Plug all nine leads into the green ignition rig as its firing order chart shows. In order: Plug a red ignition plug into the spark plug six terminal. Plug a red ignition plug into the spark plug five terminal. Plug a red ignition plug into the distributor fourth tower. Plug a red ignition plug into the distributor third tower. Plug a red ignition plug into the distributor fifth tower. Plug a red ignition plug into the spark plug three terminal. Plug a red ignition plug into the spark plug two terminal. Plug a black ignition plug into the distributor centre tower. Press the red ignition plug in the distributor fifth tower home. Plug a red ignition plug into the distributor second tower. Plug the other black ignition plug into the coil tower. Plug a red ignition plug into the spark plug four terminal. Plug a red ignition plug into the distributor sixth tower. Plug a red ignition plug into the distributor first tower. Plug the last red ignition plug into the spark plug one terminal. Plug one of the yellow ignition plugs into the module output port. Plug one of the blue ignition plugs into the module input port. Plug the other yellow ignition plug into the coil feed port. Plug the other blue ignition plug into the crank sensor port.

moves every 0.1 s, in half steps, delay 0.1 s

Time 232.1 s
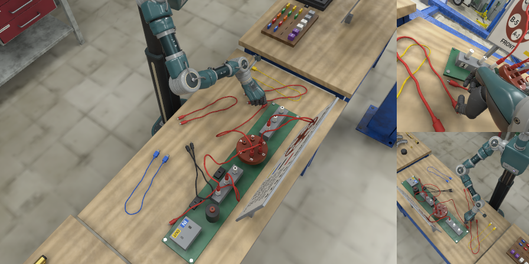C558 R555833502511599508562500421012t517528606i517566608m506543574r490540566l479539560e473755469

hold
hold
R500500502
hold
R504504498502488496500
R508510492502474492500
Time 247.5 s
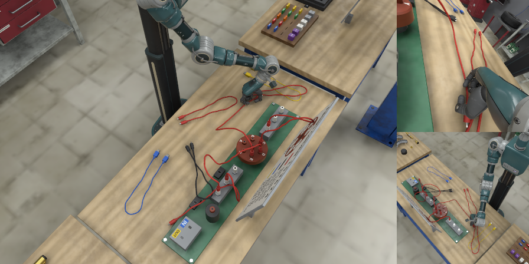C558 R549843505513598483402511486012t517528606i518566608m506544574r490540566l479539559e491769524

hold
R504480498
R512460493498498500500e505494486
R531444483494494502500e526480467
R549440472492486504500e546466456
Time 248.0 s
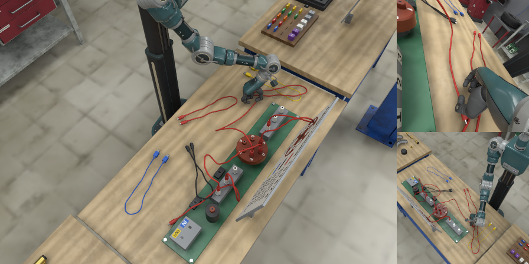C558 R550838504513598483402511485012t517528606i518566608m506544574r490540566l479539559e491769523

R551456472490478504500e546466458
R541476478490470504500e534472464
R529490485492464502500e521480469
R523496487494462502500e511484469
R518498491494464500500e504490468
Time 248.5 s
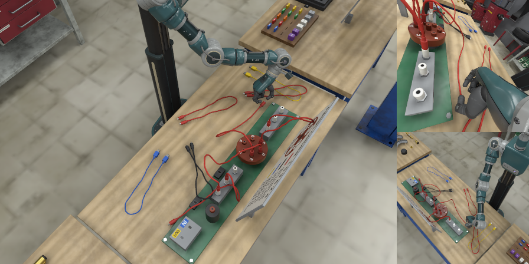C558 R563829497515596478409505459012t517528606i518566608m506544574r490540566l479539559e500761511

R516500493494464500500e500492464
R514498495494462500500e495498470
R510500498496462500500
R508500500496464500500
R508500500496464498500
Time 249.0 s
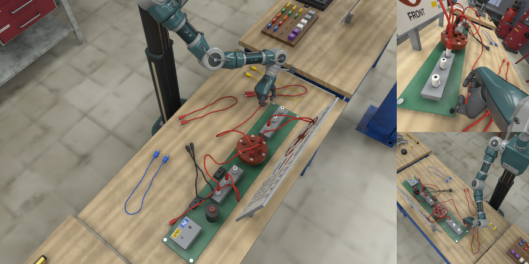C558 R567829495522595480429502430012t517528606i518566608m506544574r490540566l479539559e497761503

R506498502496462498500
R502500502496462498500
R502500502496464498500
R500498504496464498500
R498498506498462498500
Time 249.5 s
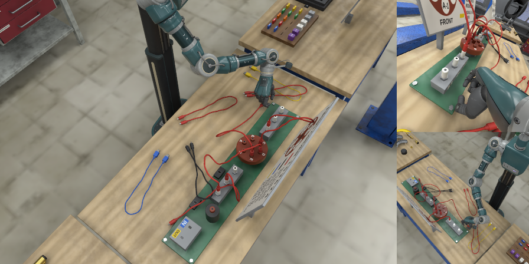C558 R569829495530594485457500410012t517528606i518566608m506544574r490540566l479539559e490764496

R496500508498462498500e474498461
R494500508498464498500e474496461
R492500508498464498500e472496461
R490500510498462498500e470496461
R489500513500462498500e470492461
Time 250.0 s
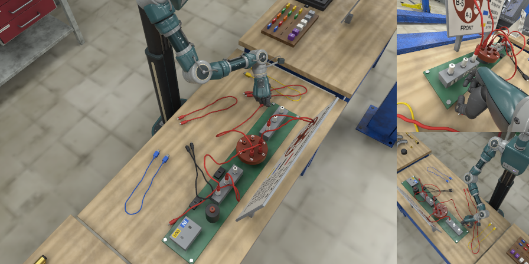C558 R568829497535594494487498401012t517528606i518566608m506544574r490540566l479539559e484763487

R487500515500464498500
R485498515500464498500
R479500519500462498500
R475500521500462498500
R467502528502464500500e468486463
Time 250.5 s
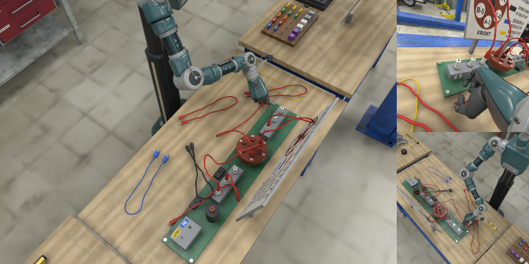C558 R565829501537593506522498402012t517528606i518566608m506544574r490540566l479539559e475761478

R460502534502466500500e468484465
R452506538502472502500
R448512541502482502500
R456514534502492502500
R465512526502498504500
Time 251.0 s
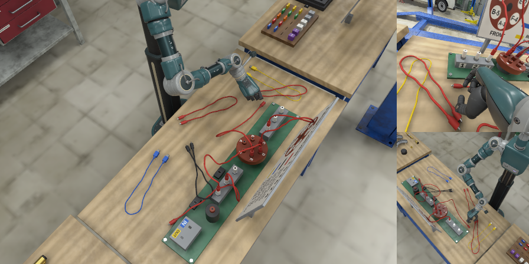C558 R553830510533593517547499412012t517528606i518566608m506544574r490540566l479539559e466759471

R479510515
R488508511
hold
R498502502
Re506496496
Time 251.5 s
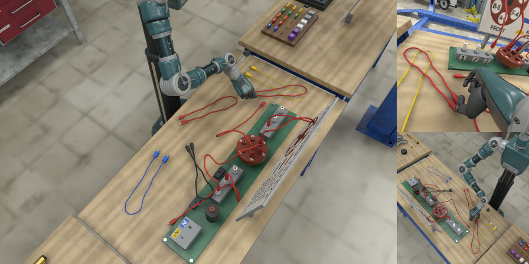C558 R548833514531593518548501412012t517528606i518566608m506544574r490540566l479539559e464761472

hold
hold
hold
R513498483502486498500
R528498465504472496500
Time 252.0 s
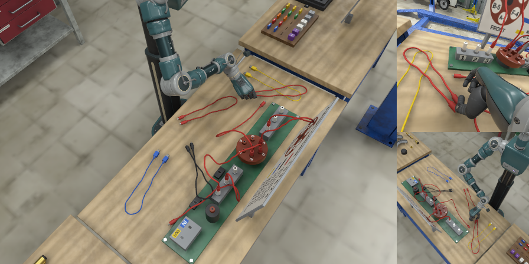C558 R548833513531593518548501412012t517528606i518566608m506544574r490540566l479539559e464761472

R532498454504468494500
R528498461504470494500
R517496475502480496500
R506498492
R502498500500498500500
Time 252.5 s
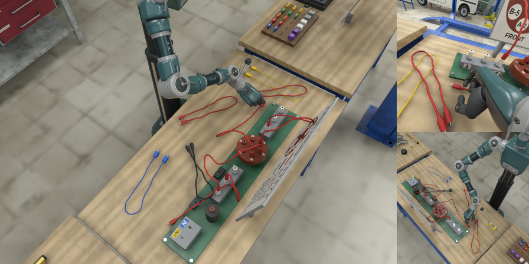C558 R555833504530591528568501427012t517528606i518566608m506544574r490540566l479539559e463753463

hold
hold
hold
R508512494498498502500e514496499
R517522487494496506500e526496505
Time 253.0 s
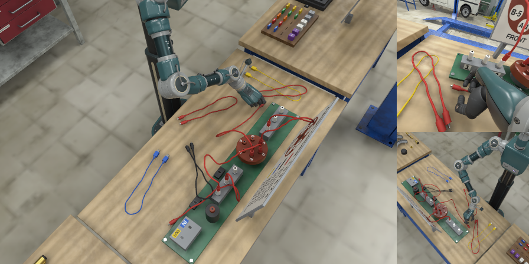C558 R555833504529591529569501427012t517528606i518566608m506544574r490540566l479539559e463753463

R523526485492496506500e530498509
R520526489492498506500
R510526494
R502526500
R498524500
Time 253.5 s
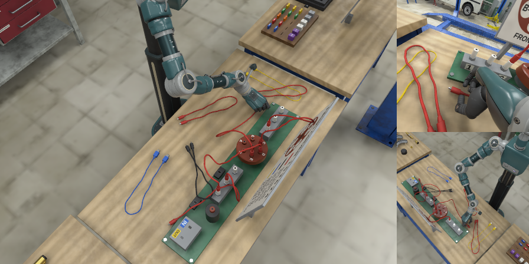C558 R560840500524594525571501429012t517528606i518566608m506544574r490540566l479539559e470753466

R498518502
R498514504i499501500
R498514504
hold
hold
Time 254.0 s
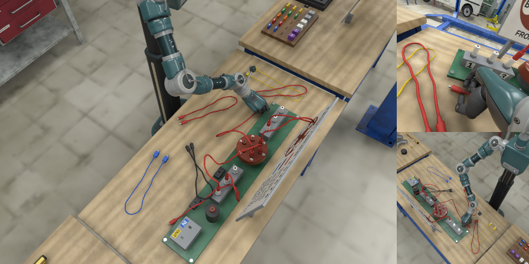C558 R560843500526594524570499429012t517528606i518565606m507544574r490540566l479539559e470755468

R496512502494502510500i499502502
R496510504489506517500
R494510504485510517500
R494510504485510517500i499503502
R494508502485510519500i499502502e531500517
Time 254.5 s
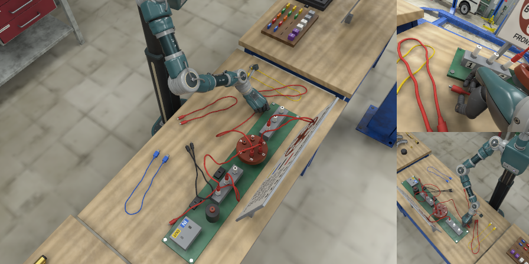C558 R560843500519597513567497426012t517528606i517566607m507544574r490540566l479539559e475756471

R494508500487508517500e531500517
R494508500490506510500
hold
R494510498
hold
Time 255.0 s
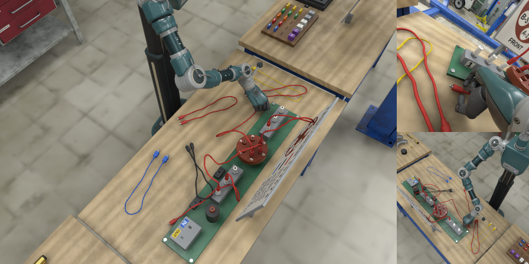C558 R559843500511599504564496423013t517528606i517566608m507544574r490540566l479539559e479756473

hold
R490508502
R486506507
R486506509
R492506508
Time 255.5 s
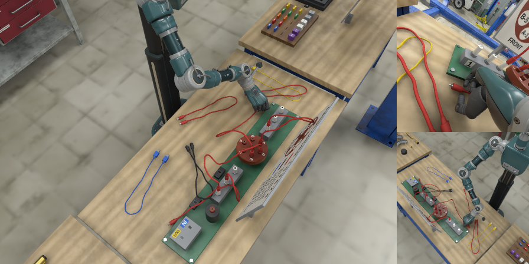C558 R558844501511599504564496423013t517528606i517567609m507544574r490540566l479539559e478757473

R496502506i500499499
hold
hold
hold
hold
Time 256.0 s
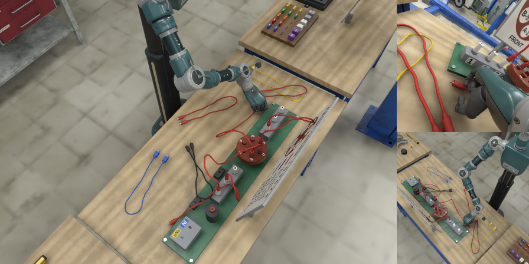C558 R557844501510599504563497423013t517527607i517567608m507544574r490540566l479539559e478757473

R500498502t500505500i501494500
R500496502
Ri501494500
Ri500494500
R498500502t500501500i500494500
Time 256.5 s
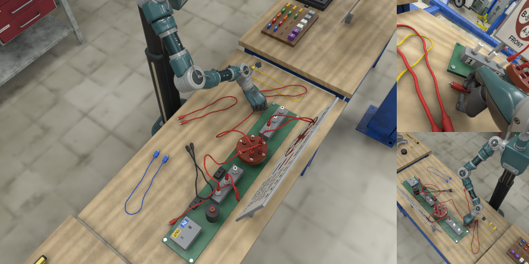C558 R557844501510599504563497423005t517532607i518560608m507544574r490540566l479539559e478757473

Rt500502500i501494500
Rt500503500i501494499
Rt500504500i501495499
Rt501503498i501496497r500500499
Rt501511494i502489493m500500498r500500497l500501498
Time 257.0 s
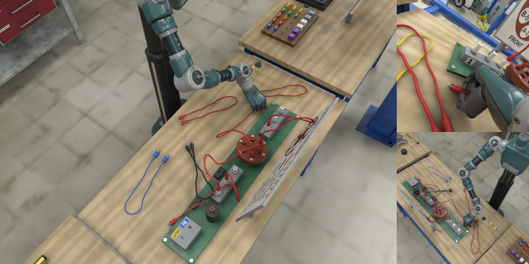C558 R557844501510599504563497423000t517534607i519554609m507544574r490540566l479539559e478757473

Rt502517490i503483488m500500497l501500497
Rt502518489i503482487m500500497r500500497l501501497
Rt502518489m500500497r500500497l501501498
Ri503483488m500500497r500500497l501501498
Rt502518489m500500497r500500497l500500498
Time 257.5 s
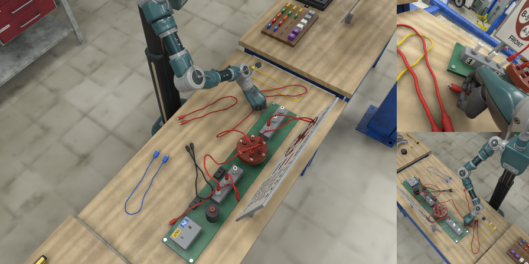C558 R557844501510599504563497423000t518536606i520552608m507544570r490540562l479540556e478757473

R500496502m500500497r500500497l500500498
R500488502
R500474502m500500497r500501497l500501498
R500458502500498500500
R500440500498496500500t502519489i504482487m500500497l500501498e499474470
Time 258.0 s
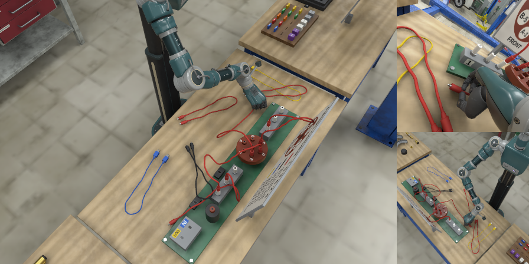C558 R557840501510599504564497423000t518536606i519552608m507544565r491540558l479541553e477755471

R500418500496492498500m500501498r499501499e498462462
R502402498496486498500e494454456
R504396494496482496500e492450452
R506398490494478496500r500502499e492448454
R508402490490474498500e492444456
